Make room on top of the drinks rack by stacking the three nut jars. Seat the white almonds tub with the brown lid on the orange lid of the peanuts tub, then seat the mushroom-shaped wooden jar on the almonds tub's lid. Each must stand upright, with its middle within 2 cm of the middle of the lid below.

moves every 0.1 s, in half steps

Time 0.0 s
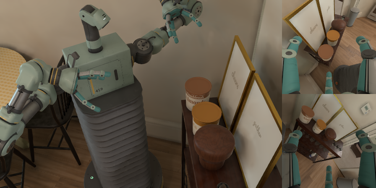C542 R449675456591541503514476404142t500418647i571541647m429541647e356699421 L530675538534560428435460436142t500582647i571459647m429459647e550686614

R496498502 L496498502
Lt500502499i502499499m498499499
Lt500510495i509495495m491495495
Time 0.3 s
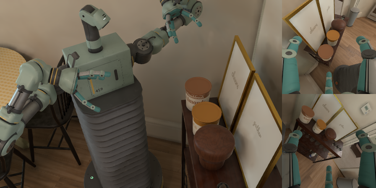C542 R449675456591541503514476404142t500418647i571541647m429541647e356699421 L530675538534560428435460436142t500583646i572458646m428459646e550686614

Lt500519488i517490489m483490489
Lt500523483i521488484m479488484
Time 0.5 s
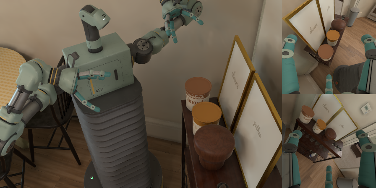C542 R449675456591541503514476404142t500418647i571541647m429541647e356699421 L530675538534561428435460436142t500596639i582452640m418452640e550686614

Lt500518485i517490486m483490486
hold
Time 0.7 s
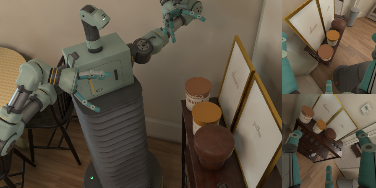C542 R449675456591541503514476404142t500418647i571541647m429541647e356699421 L530675538534561428435460436142t500608629i593446631m407446631e550686614

Lt500503497
hold
Lt500499500i499500500m501500500
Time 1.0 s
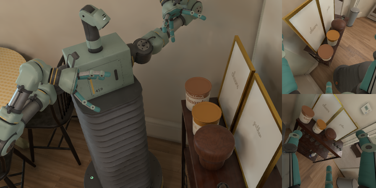C542 R449675456591541503514476404142t500418647i571541647m429541647e356699421 L530675538534561428435460436142t500609627i596445629m404445629e550686614

R505500497502500499500 L503502503501500502500t500491508i491505506m509505506
R515504491509502500500 L510510502501500506500t500488510i489507508m511507508
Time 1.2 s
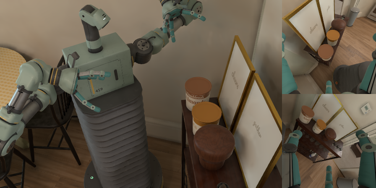C542 R449675455591541504514477404142t500418647i571541647m429541647e356699421 L530676538533561428435459436142t500604631i590447632m410447632e550686614

R533512480518506501500 L523526498502500514500t500488510i489507508m511506508
R553524471529508502500 L540544495505498524500t500495503i494504504m506504504
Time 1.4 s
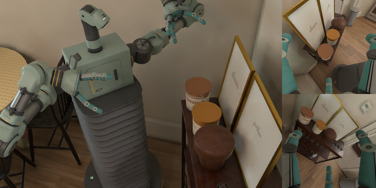C542 R452676454591541504513482403142t500418647i571541647m429541647e357700421 L532678538531562428437457436142t500597637i584452637m416451637e552689612

R555526470531508501500 L545550492507498525500t500483508i478512511m522513511
R545524479527506501500 L537540494507498521500t500494503i493504504m507504504e573552400
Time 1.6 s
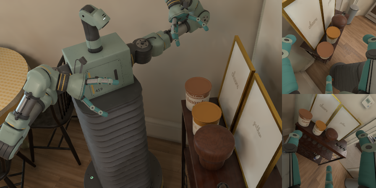C542 R457679451591541506511491401142t500418647i571541647m429541647e361703420 L536683537526566429441453434142t500589641i575457642m425457642e558694605

R527516487517506499500 L522526494506500513500t500485506i480511508m520512508e556530410
R514512496511504499500 L510514498507500506500t500503500i506497499m494497499e521512468
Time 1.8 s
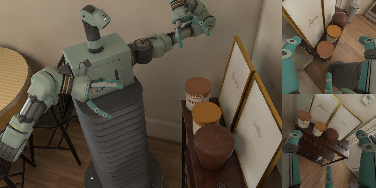C542 R460680450591540507509496401142t500418647i571541647m429541647e363705419 L538685537524568430442452434142t500584643i568460645m432461645e564698597

R508510498509504500500 L504512500506500504500t500508496i511494495m489494495e483512534
R507510501509502500500 L504516500502500508500t500511495e458522577
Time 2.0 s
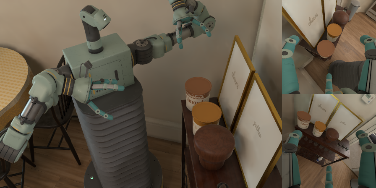C542 R460681450591540507509497400142t500418647i571541647m429541647e364706419 L539686536523569432442453433142t500589642i575457643m425457643e564698597

R511510499509502500500 L506518499499500512500e457526573
R513510499509502500500 L507520497498500514500e465528558
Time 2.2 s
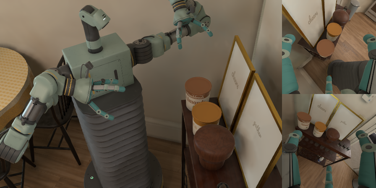C542 R461682450591540507508501400142t500418647i571541647m429541647e365707419 L539687537521570432444451433142t500595639i581453639m418453639e560700604

R514510496509502500500 L511520495501500513500m499499499e476520538
R513510494509504500500 L511518495502500510500e480516529
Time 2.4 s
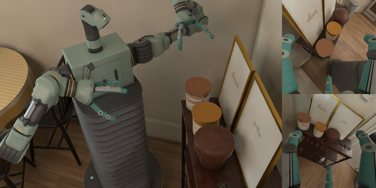C542 R462683449591540508507503400142t500418647i571541647m429541647e366708418 L540689536518571432446450433142t500595638i582453639m418453639e557702608

R513512494511504499500 L511518495502500508500e480516529
R526526495520506500500 L519540493503500516500
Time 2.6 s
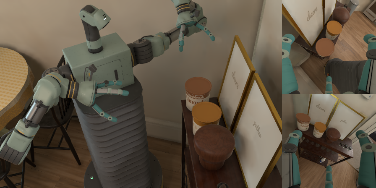C542 R463684449591540508506505400142t500418647i571541647m429541647e366709418 L541690536517572432447449432142t500595638i582453639m418453639e556703610

R544544495531508501500 L534566487505500526500
R560560492540510501500 L542594481507500534500
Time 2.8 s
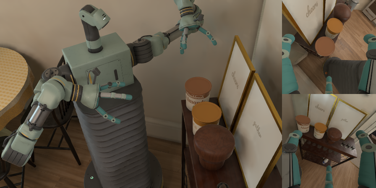C542 R467688448591540510504515401142t500418647i571541647m429541647e369712418 L544697534511574434451446431142t500595638i582453639m418453639e552706614

R568568490547512502500 L544610475509498538500
R573568486549514501500 L538618473510498540500
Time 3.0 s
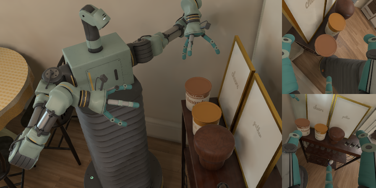C542 R473694447591539512500528404142t500418647i571541647m429541647e373717418 L548706532503576436457443430142t500595638i582453639m418453639e549710618

R571564482549514501500 L529622471510498540500
R571562478549514501500 L516620473509498538500
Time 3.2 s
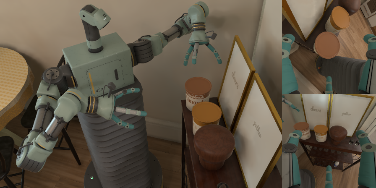C542 R480699446592538513497541409142t500418647i571541647m429541647e377723418 L550716530495578438464440428142t500595638i582453639m418453639e546712621

R571562478549514501500 L506614475510498535500e490522507
R575562476549514501500 L500594480509500529500
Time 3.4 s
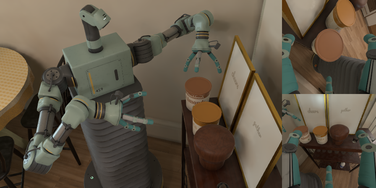C542 R484703444592536515494550414142t500418647i571541647m429541647e381729419 L551723528489579439469439427142t500595638i582453639m418453639e544714622

R577564475551514501500 L498568486506500522500
R579562475551514501500 L497540493504500514500
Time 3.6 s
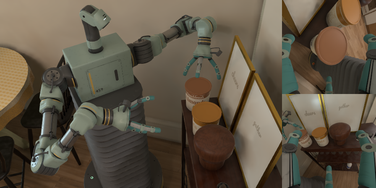C542 R492709442592534517490565424142t500418647i571541647m429541647e386735421 L551731526482579441474438426142t500595638i582453639m418453639e544715622

R576562474549514501500e562576535
R575562476549514501500
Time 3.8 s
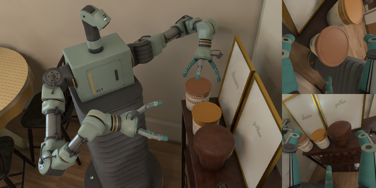C542 R499714440593532518487574434142t500418647i571541647m429541647e391741423 L551732526481579441475438425142t500595638i582453639m418453639e544715622

R575562476549514501500
R575562476549514501500
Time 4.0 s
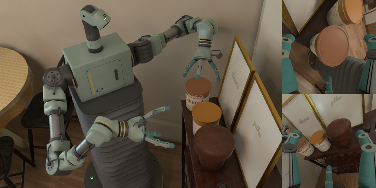C542 R505719438593530519484583446142t500418647i571541647m429541647e396747427 L550732526481579441475438425142t500595638i582453639m418453639e544715622

R574560475549516501500
R574560475549516501500
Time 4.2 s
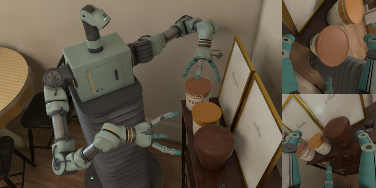C542 R511724435594528519482589458142t500418647i571541647m429541647e401751430 L551732526481579442475438425142t500595638i582453639m418453639e544715622

R575560476549514501500
R573558477547514502500
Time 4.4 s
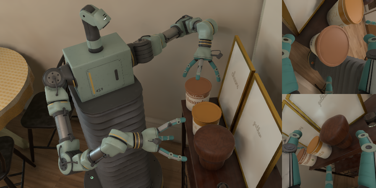C542 R518729433595526519480594472142t500418647i571541647m429541647e405755433 L551732526481579442475438425142t500595638i582453639m418453639e544715622

R570558479545512501500
R558548482538512502500
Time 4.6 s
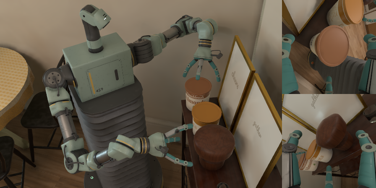C542 R523734432595524519479596485142t500418647i571541647m429541647e410758437 L551732526481579442475438425142t500595638i582453639m418453639e544715622

R544536486529510500500
R525520493518506501500
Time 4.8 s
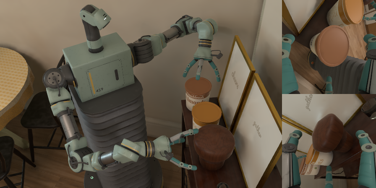C542 R527737430596523519478597493142t500418647i571541647m429541647e414760439 L551732526481579442475438425142t500595638i582453639m418453639e544715622

hold
hold
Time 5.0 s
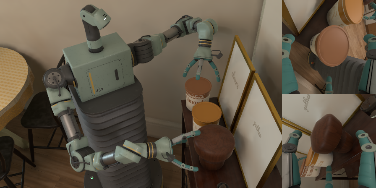C542 R528738430596523519478597495142t500418647i571541647m429541647e415760440 L551732526481579442475438425142t500595638i582453639m418453639e544715622

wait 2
R498498501
hold
L496496502
L495494503
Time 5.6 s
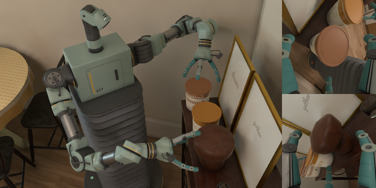C542 R528738430596523519478597495142t500418647i571541647m429541647e415760441 L551732526481579442475438425142t500595638i582453639m418453639e544715622

hold
hold
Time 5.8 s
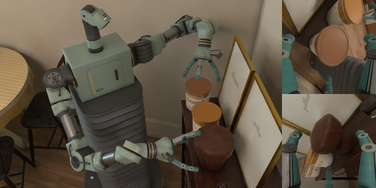C542 R528738430596523519478597495142t500418647i571541647m429541647e415760441 L550732526481579442475438425142t500595638i582453639m418453639e544715622

hold
L494508492
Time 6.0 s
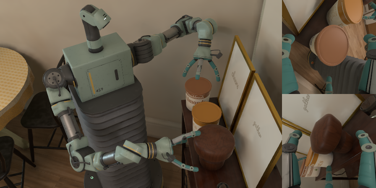C542 R528738430596523519478597495142t500418647i571541647m429541647e415760441 L550732526481579442475438425142t500595638i582453639m418453639e544715622

L490522483
L484540470500498500500
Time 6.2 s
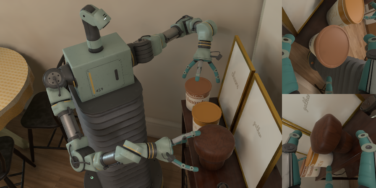C542 R528738430596523518478597495142t500418647i571541647m429541647e415760441 L550734525481579442475438425142t500595638i582453639m418453639e544715622

L482552460e516510486
L481556458
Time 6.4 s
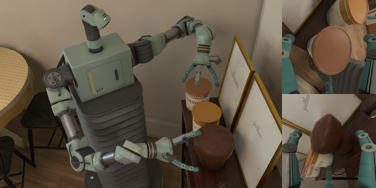C542 R528738430596523518478597495142t500418647i571541647m429541647e415760440 L548739522481579442476439425142t500595638i582453639m418453639e545716621

L482552460t500496503i496502503m504502503
L486540469t500495503
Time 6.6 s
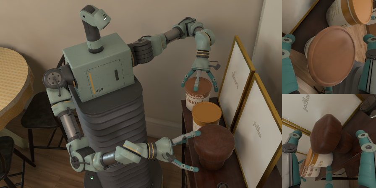C542 R528738430596523518478597495142t500418647i571541647m429541647e415760440 L547743518481579442476439425142t500593640i581454640m419453640e547716620

L488528479t500495503i495503503m504503503
R496496502 L492514488t500496502i495503503m504503503
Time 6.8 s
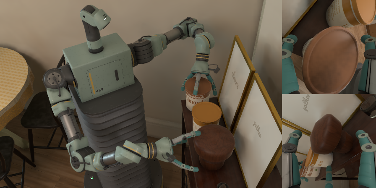C542 R528738430596523518478597495142t500418647i571541647m429541647e415760440 L547745517481579442476439425142t500590641i578455641m421455641e548716619

Lt500497502i496502503m504502503
Lm504502503
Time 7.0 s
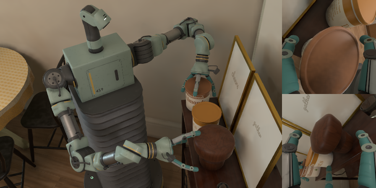C542 R528738430596523519478597495142t500418647i571541647m429541647e415760440 L546746516481579441476438425142t500588643i575456644m424456643e548716618

Lt500498502i497502502m504502503
Lt500497502i496502503m505503503
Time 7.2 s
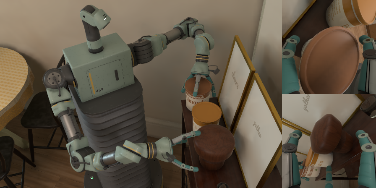C542 R528738430596523519478597495142t500418647i571541647m429541647e415760440 L546746516481579441476438425142t500587643i575457644m426457645e548716618

L496498502t500496502i496503502m505503502
Lt500496502i496502501m505503501
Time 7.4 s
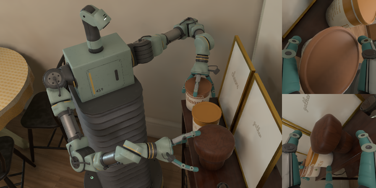C542 R528738430596523519478597495142t500418647i571541647m429541647e415760440 L547746516481579441476438425142t500585645i572458646m429459646e548716618

Lt500496502i500500499m504502501
Lt500496501i502499499m504502500
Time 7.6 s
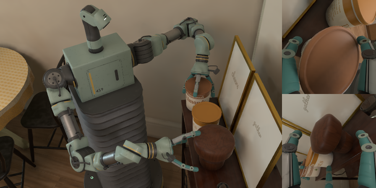C542 R528738430596523519478597495142t500418647i571541647m429541647e415760440 L546746516481579441476438425142t500583646i571459646m432461647e548716618

Lt500501500i502499500m504502500
Lm504502500
Li502499500m504502500
Li501499499m504502500
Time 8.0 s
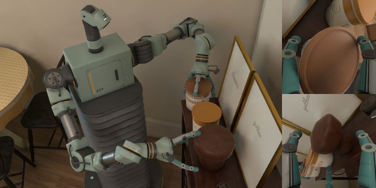C542 R528738430596523519478597495142t500418647i571541647m429541647e415760440 L546746516481579441476438425142t500584646i574457645m438464647e548716618

Lm503502500
Lm503502500
Lm503502500
Lm503502500
Li501500500m503502500
Lm499500500
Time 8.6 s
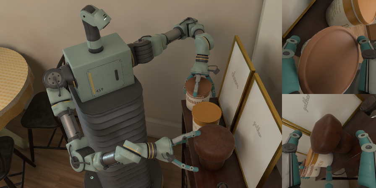C542 R528738430596523518478597495142t500418647i571541647m429541647e415760440 L546746516481579441476438425142t500584646i575457644m442467647e548716618

Lt500491503i492505503m507504501
hold
